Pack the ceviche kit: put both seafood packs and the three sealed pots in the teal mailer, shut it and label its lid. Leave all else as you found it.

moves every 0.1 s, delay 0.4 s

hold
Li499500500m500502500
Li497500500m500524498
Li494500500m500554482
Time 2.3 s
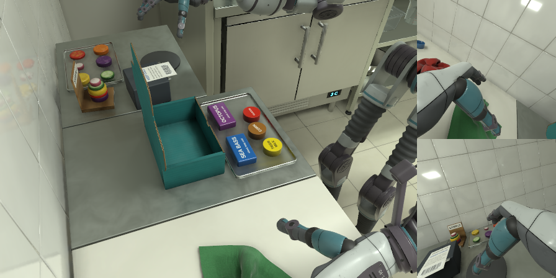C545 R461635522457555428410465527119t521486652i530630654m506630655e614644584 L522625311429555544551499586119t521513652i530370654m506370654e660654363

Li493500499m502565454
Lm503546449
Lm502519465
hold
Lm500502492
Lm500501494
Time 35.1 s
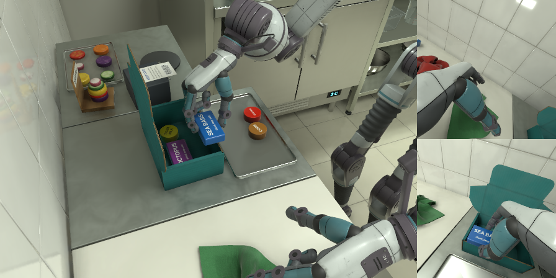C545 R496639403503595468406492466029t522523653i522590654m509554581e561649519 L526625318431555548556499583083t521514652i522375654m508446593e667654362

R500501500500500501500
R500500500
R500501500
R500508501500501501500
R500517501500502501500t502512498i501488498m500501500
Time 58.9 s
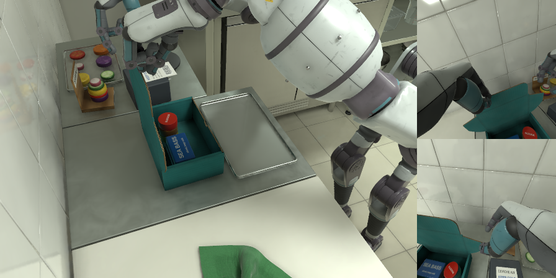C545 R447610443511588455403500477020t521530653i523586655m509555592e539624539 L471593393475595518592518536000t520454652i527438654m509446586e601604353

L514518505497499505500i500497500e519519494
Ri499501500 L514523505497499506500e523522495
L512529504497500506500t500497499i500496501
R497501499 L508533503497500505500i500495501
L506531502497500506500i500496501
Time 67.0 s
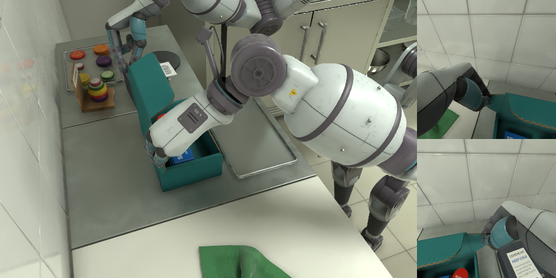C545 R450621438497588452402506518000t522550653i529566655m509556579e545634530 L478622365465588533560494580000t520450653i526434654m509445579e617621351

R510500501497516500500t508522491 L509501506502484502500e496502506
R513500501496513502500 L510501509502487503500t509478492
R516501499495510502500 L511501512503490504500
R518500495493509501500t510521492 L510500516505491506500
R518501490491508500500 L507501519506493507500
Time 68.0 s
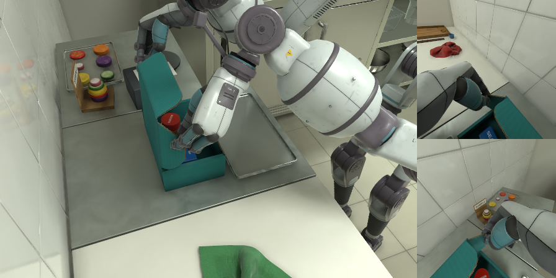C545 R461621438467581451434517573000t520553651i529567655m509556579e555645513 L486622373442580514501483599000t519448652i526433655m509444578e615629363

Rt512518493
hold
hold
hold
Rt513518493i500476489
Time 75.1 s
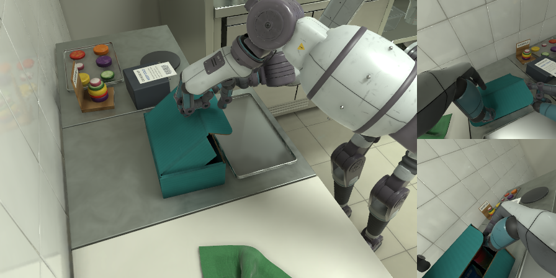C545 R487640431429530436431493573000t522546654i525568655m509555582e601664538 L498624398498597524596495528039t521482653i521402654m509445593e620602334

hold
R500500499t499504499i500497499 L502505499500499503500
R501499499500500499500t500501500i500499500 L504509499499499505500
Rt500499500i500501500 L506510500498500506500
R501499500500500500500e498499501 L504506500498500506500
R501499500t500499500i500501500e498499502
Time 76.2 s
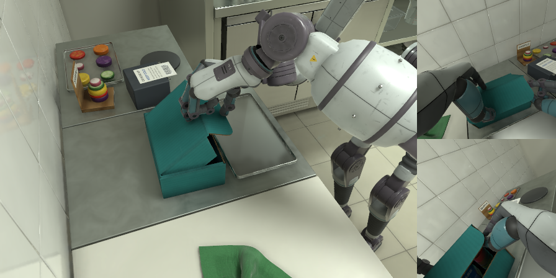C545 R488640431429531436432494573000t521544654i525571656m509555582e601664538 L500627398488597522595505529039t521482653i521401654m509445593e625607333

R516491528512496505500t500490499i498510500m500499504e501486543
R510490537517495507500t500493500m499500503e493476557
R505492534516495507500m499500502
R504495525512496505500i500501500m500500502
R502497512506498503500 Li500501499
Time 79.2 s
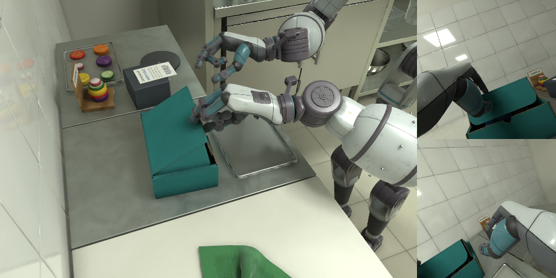C545 R500633450431539440428467561023t521528653i522588655m509554593e603653567 L498634397423564502563575519011t522463652i523418654m509446583e657642348

L499501500500500501500t500503500i500499500m500500503
Lt499507500i499497500m500500503
Lt499507500i499496501
R500500500501499500500 L500500500501500499500t499504500i499497500m500500503
R498500504505498502500 L500500500502501495500t501500500i500499500
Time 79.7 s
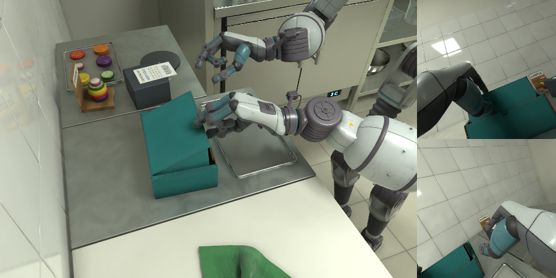C545 R500633450431539440428467561023t521528653i522588655m509554593e603653567 L500638398417556501556581517012t522464653i523417655m509446587e662648354

R496501510510497505500e489484521 L500499501503502489500t500499500i500501500m499500502
R494502515517495508500e483473534 L500500502505503482500
R493503519522492509500e479464541 L500502502506504476500
R492503522524491510500e478457545 L500504502507503473500
R491503522525491511500e476452544 L500506501507502472500i500503499
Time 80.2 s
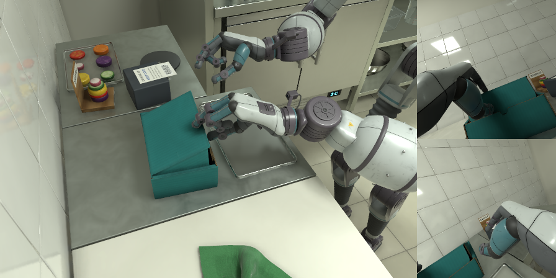C545 R500633451431541440428464559023t521528653i522588655m509554593e602652568 L500638398419558502558580518021t521471653i522413655m509446591e661646352

R491502522526491512500e475448541 L499508501506501473500
R492502522527491512500e476445537 L498510501506501477500
R492503522527491511500e477443534 L499512501504501484500i500503500
R491503523526491511500e477442529 L500510500502500491500
R486507525521493509500e480447523 L500511500501500496500
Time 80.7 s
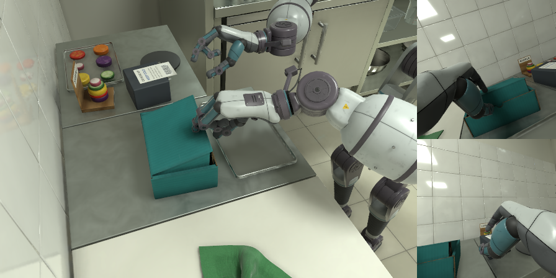C545 R496635461430551449431434529023t521528653i522588655m509554593e591632589 L501641398449585513585548522020t521470653i522413655m508446592e646624334

R480510527514495506500e485455517 L500510500501500498500
R479510524508497503500
R483509518 L500504501
R490505509
Li500503499
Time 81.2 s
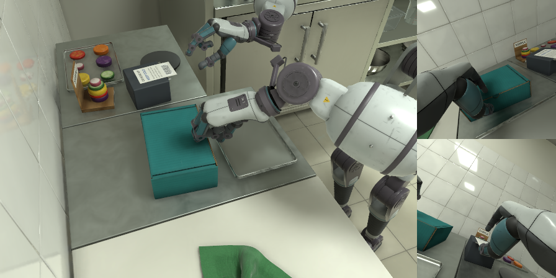C545 R491637475426557464445418483023t521528653i522588655m509554593e579603606 L502647398472594518594524524020t521470653i522414655m508446592e638615331

hold
R500500500
R499501500t500502500i500499500 L500503500t500498500
R496507498t500505500i500496500 L500495500t500495500i500504500
R492514496t500505500 L499486500500501499500
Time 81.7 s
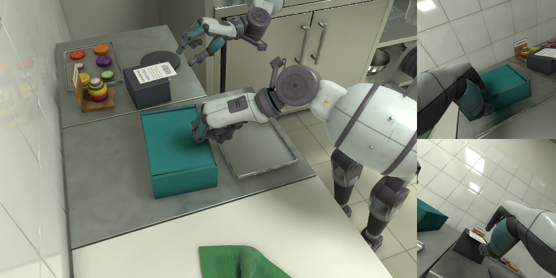C545 R484641482426557466448418476023t521528653i522588655m509554593e577594609 L502647398472594518594524524020t521470653i522414655m508446592e638615331

R488516493t500505500i500496500 L493480495500508500500t500499500i500499500
R484513492t500504500i500496500e499522488 L486481489499516501500t500496499i500503499m500500499
R484507492500501500500t500504500i501496500e496516489 L481486483499521502500t500499500i500501500m500500501
R486503494t500504500i501495500e496510492 L479492480500523503500t500499500
R488500495t500504500i501496500e496507493 L478492480500523503500t501494499i501505499m500500498
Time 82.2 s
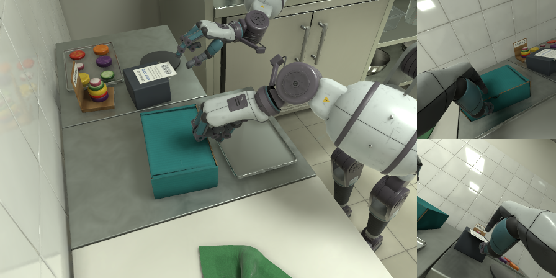C545 R481645481426557466448418476017t521532653i523585655m509554593e579601606 L501644398473594519595523522014t521466653i523417655m508446592e637612330

R491501496t500504500i500496500e497505495 L480494482500521503500t500501500i500499500m500499500
R491500496t500504500i500496500e497505495 L480493483500520503500t499500500i499500500
R493500497t500504500i500496500e497504496 L480494483500519502500t499504501i499499501
R496500498t500504500i501496500 L480495482500520502500m500500501e477508516
Rt500504500i501496500 L480495482499521503500e474520526
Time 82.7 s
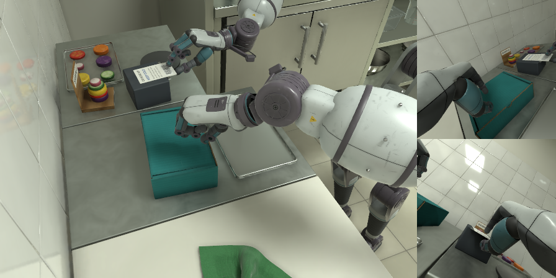C545 R474647478425557467448418476008t522538653i524579655m509554593e577607602 L493639391478594526596526488010t522463653i523419654m508446592e632597323

Rt499504500i500496500 L482496484499520503500
R500500500t499505500i500496500 L484496488499516502500
Rt500505500i500495500 L489498492499511501500
Rt500505500i500500499
Rt501504498i501495498m500500499 L499500499500502500500
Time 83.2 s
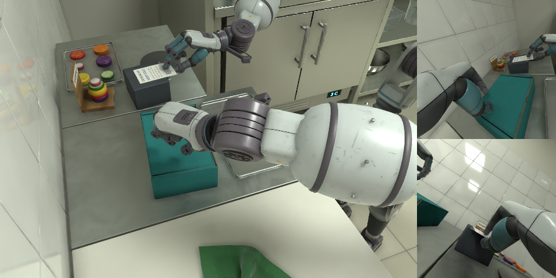C545 R471647477425558467448418476000t522544653i524573655m509554593e576608601 L482635382485593532583530453013t521465653i523419655m508446593e621595329

Rt501509496i502490496m500500497
Rt501511495i502484495m500499496 L500500500
Rm500500496
Rt501509497m500500496
Ri502487495m500500496
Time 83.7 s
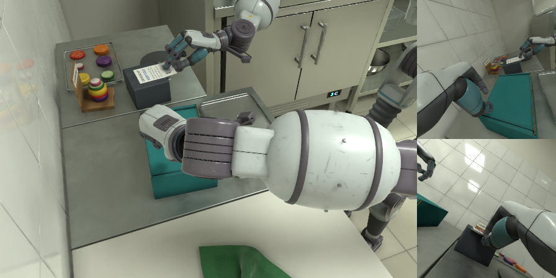C545 R471647477425557466448418476000t521549654i524571655m509554593e576608601 L478634378489593535573531439013t521465654i523419655m508446593e612595337

Rm500500496
Rm500500496
Ri502486495m500500496
R500499500
R498492499m500501497
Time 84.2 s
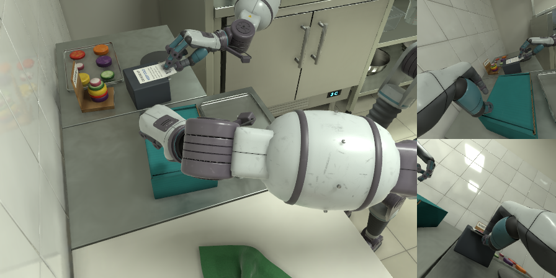C545 R471647477425557466448418477000t522551652i524570655m509554586e576609601 L478634378489593535573531439013t521465654i523419655m508446593e612595337

R497486498
R496483498
R495481498
R494479497e490487502
R495477497e489484503
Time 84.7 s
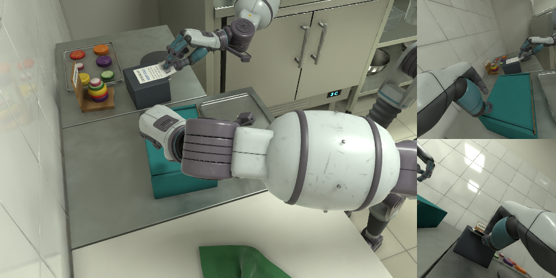C545 R471646476425557466448418476000t522551652i525568654m509554581e575608601 L478634378489593535573531439013t521465654i523419655m508446593e612595337

R496475498e490482504
R498472495e490485502
R502471488499501500500e490494497
R507477475498502501500e492517485
R511488457497504502500e495548466
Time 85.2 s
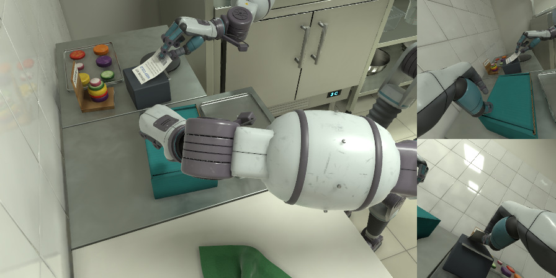C545 R468635475425557466448418476000t522551652i525567654m509555579e571602602 L478634378489593535573531439013t521465654i523419655m508446593e612595337

R513499445496506502500e496567449
R515503440496506502500e497569439
R515504440496506502500e499563435
R515503441496506502500e501555432
R515503442496506502500e503548430
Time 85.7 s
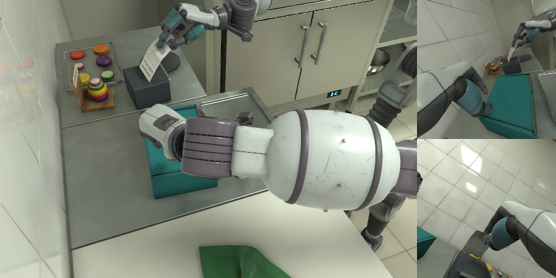C545 R470623465424556468448417480000t522551652i525567654m509555579e566607595 L478634379489593534573531439013t521465654i523419655m508446593e612595337

R516504442496506502500e506542429
R516505442497506502500e507536429
R515503442497506502500e508529430
R513503449497505502500e508521438
R510501461497503502500e506513453
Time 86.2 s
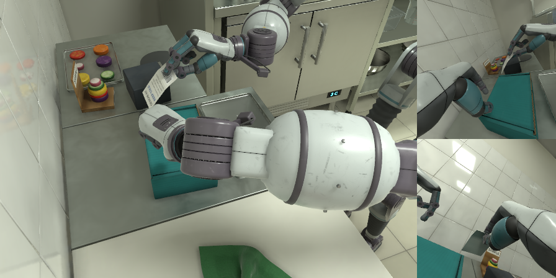C545 R477624433418551473449414493000t522551652i525567654m509555579e565639560 L478634378489593535573531439013t521465654i523419655m508446593e612595337

R507502476498502501500e504507471
R503501490
hold
hold
hold
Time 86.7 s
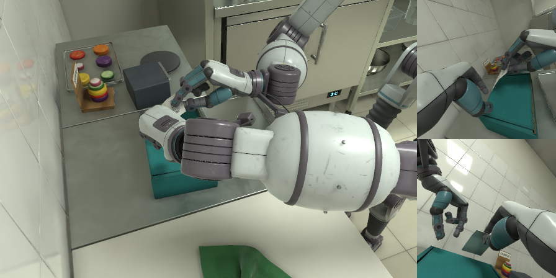C545 R485626404414546479452412503000t522551652i525567654m509555579e569654523 L478634378489593535573531439013t521465654i523419655m508446593e612595336

hold
hold
R499501500
hold
hold
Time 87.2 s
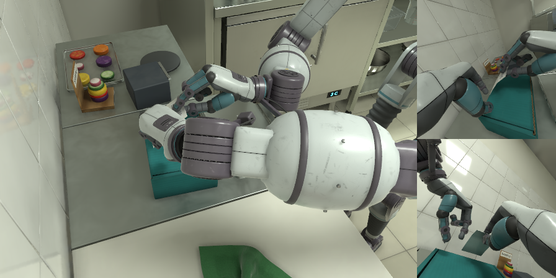C545 R485626402414546479452412504000t522551652i525567654m509555579e569654523 L478634378489593535573531439013t521465654i523419655m508446593e612595337

hold
R501509501495503498500
R502518502491505497500
R505523502493504498500
R507520502496503500500
